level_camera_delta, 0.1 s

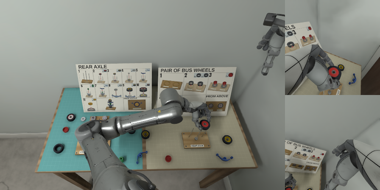R 372 355 411, 0 100 0, 40 0 92, 104, tips 9 -10 133, 25 112 135, 7 113 135, -11 113 131. L 285 715 371, 43 76 -48, -74 0 -68, 27, tips 14 -20 134, 16 -79 136, 7 -48 68, -11 -47 60. Base. Camera 908, -1 80 60, 100 1 0

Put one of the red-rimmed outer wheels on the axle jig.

R500500500 L501503500500500500485t501483497i502516497m500500500r500500500 B500500500
